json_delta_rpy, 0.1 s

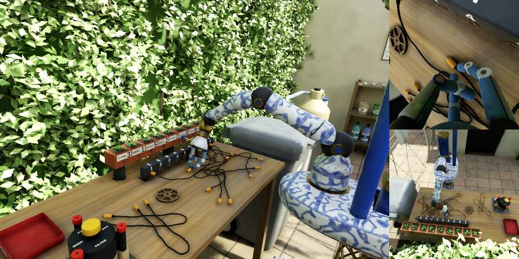R 646 148 34, 1 49 -87, -5 -87 -49, 24, tips 0 29 102, 14 8 147, -14 8 147. Base. Camera -19 1038 602, 56 -76 -32, -79 -61 4

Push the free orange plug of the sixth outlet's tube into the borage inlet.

{"arm": {"position": {"x": -0.2, "y": 1.8, "z": -4.9}, "rotation": {"roll": -0.5, "pitch": -0.3, "yaw": 0.0}}}
